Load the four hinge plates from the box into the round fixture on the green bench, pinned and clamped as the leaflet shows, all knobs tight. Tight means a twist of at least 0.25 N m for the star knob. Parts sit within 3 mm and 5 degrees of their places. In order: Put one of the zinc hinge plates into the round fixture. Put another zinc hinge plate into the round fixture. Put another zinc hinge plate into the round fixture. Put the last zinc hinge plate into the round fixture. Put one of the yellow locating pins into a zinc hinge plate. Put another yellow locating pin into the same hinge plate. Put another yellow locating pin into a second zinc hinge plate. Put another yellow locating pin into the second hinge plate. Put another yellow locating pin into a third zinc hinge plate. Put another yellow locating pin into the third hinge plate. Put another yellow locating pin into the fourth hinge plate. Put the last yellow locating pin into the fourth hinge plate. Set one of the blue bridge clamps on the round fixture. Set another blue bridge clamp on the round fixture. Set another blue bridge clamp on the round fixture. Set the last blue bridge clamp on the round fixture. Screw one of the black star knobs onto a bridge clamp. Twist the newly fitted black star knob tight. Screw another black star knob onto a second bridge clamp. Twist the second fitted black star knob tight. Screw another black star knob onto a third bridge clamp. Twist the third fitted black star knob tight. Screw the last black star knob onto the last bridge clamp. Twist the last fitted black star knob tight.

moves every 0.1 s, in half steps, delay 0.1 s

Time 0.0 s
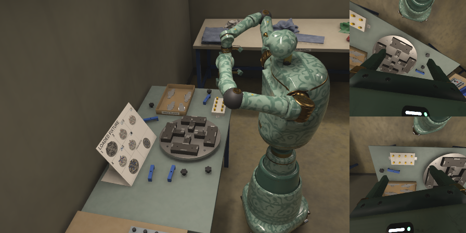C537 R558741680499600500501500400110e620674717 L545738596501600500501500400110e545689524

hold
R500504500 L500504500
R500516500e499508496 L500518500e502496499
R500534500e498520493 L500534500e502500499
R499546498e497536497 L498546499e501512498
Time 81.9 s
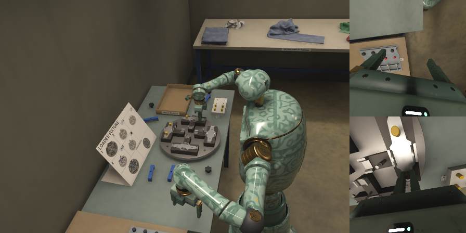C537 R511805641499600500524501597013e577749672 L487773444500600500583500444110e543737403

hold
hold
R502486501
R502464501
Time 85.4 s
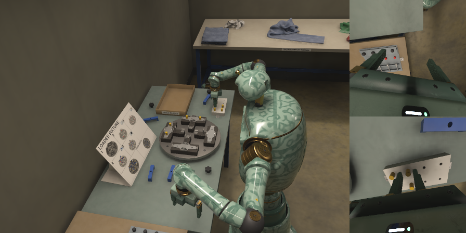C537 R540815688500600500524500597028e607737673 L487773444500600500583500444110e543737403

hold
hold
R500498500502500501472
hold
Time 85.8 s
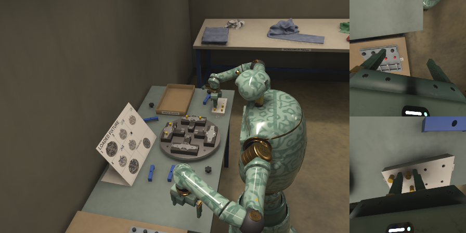C537 R540817688500600500524500597028e606737673 L487773444500600500583500444110e543737403

R502500501500500500500
R502500499
R501494498
R500472500
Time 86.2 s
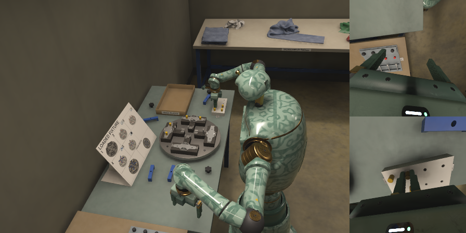C537 R540817688500600500524500597013e606737673 L487773444500600500583500444110e543737403

R497446495
R486426477
R471420455
R458432434
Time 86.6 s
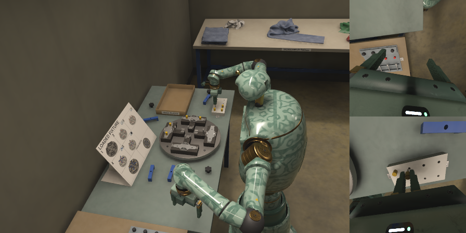C537 R539807686500600501524500597013e608735673 L487773444500600499583500444110e543737403

R450450420
R444466412498500499500
R442474409
R440480409e429520503
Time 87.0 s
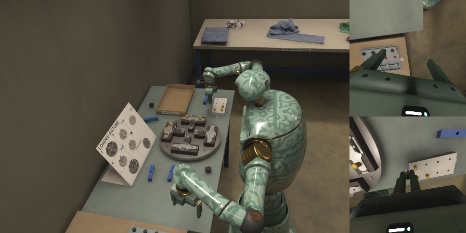C537 R529795670500600500524500597013e601738674 L487773444500600499583500444110e543737403

R440482409
R441486407
R443490407
R443492407
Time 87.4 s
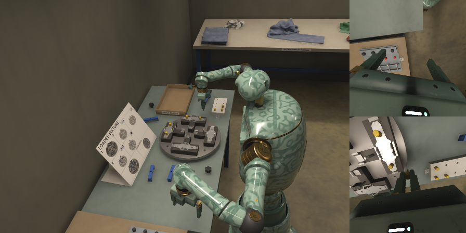C537 R516791650500600500524500597013e584742674 L486773444500600499583500444110e543737403

R443494407
R443498407
R441498407
R443500407
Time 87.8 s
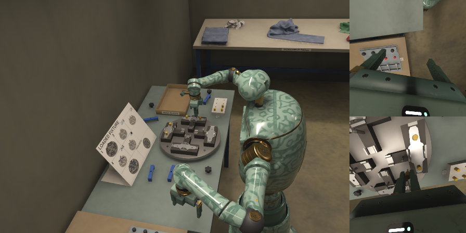C537 R503790630501600500524500597013e564746668 L487773444500600499583500444110e543737403

R443502407
R443504407
R441504407
R441506407
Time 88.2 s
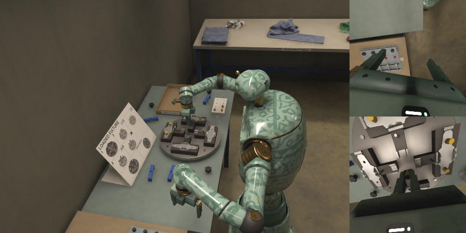C537 R491790610501600500524500597013e544748657 L487773444500600499583500444110e543737403

R442510409
R446514412
R450518420
R463520440e466500445
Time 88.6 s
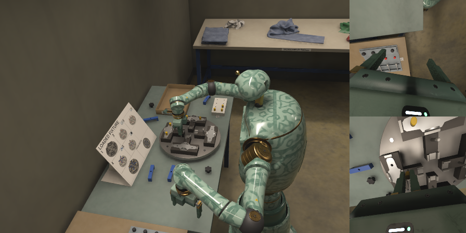C537 R478792590501600500524500597013e529749640 L486773444500600499583500444110e543737403

R477518464501500504500
R490510485
R497504497
R499500502498500499500
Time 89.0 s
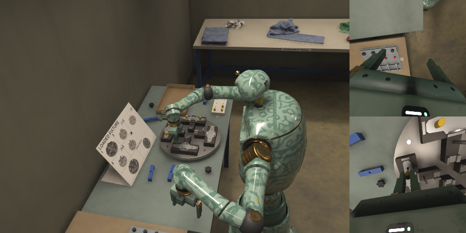C537 R472796581500600501524499597013e524749631 L486773444500600499583500444110e543737403

hold
hold
hold
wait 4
R504502501501500502500
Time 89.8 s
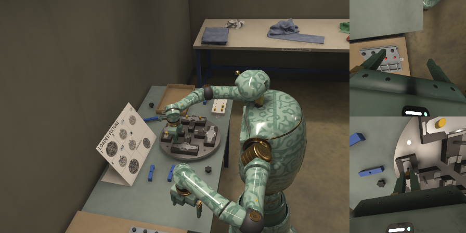C537 R472796581500600500524500597013e524749631 L486773444500600500583500444110e543737403

R504506499
R504512499
R502516499
R502520501
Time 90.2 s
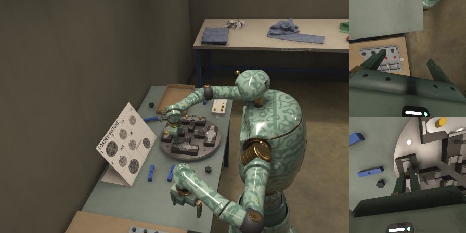C537 R473797581499600500524500597013e524750632 L487773444500600500583500444110e543737403

R502524501
R502526501
R502526501
R502518501
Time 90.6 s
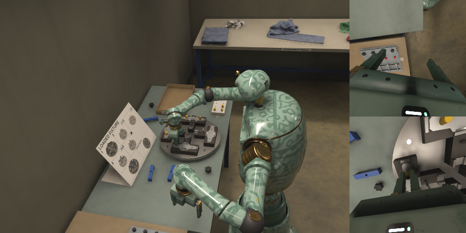C537 R473803581499600500524500597013e525753631 L487773444500600500583500444110e543737403

hold
hold
R502502501500500500515
hold
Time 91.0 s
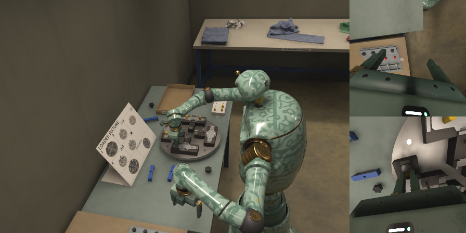C537 R473805581499600500524500597013e525754631 L487773444500600500583500444110e543737403

hold
R500498500
R500484500
R501460502
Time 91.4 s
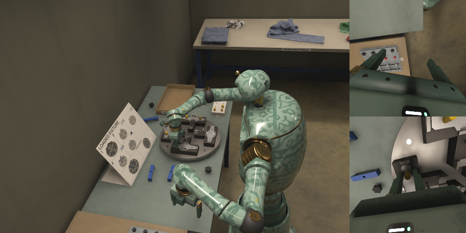C537 R473805581499600500524500597028e525755631 L487773444500600500583500444110e543737403

R514442518
R533436545
R550446566
R562462582
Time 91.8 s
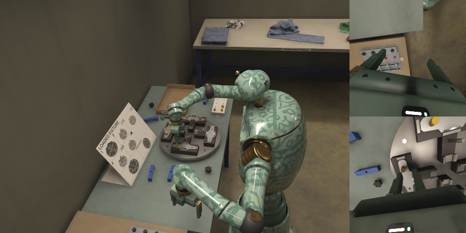C537 R476795585499600500524500597028e527748637 L486773444500600500583500444110e543737403

R568478585499500498500
R567488587e575500575
R569496588
R571502588
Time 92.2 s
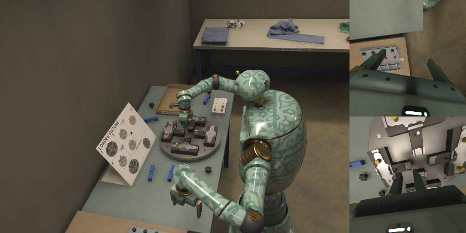C537 R490789603498600500524501597028e541746654 L486773444500600500583500444110e543737403

R570504590
R568506590
R569508588
R569510588
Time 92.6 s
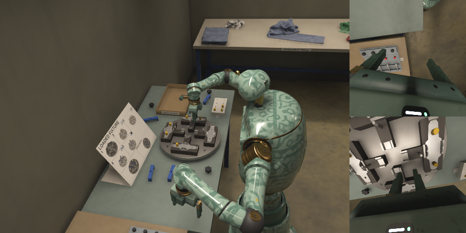C537 R504790622498600500524501597028e561745667 L487773444500600500583500444110e543737403

R569512588
R569512588501500498500
R569514588
R569516588
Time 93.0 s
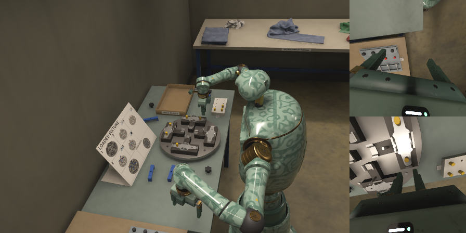C537 R519792641499600500524500597028e584742674 L487773444500600500583500444110e543737403

R567516587
R567516587
R568518585501500498500
R568520585
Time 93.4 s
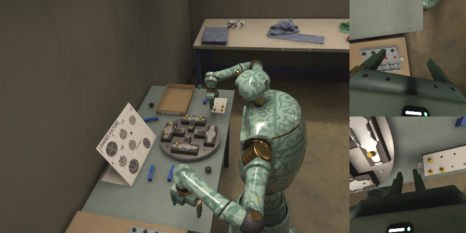C537 R533796660499600500524500597028e605736673 L487773444500600500583500444110e543737403

R566520585
R564522582
R553520569
R537514548
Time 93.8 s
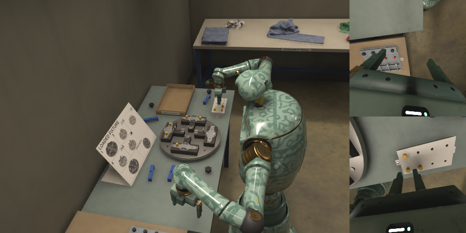C537 R547801678500600500524500597028e617730670 L487773444500600500583500444110e543737403

R520508526
R507504510
hold
hold
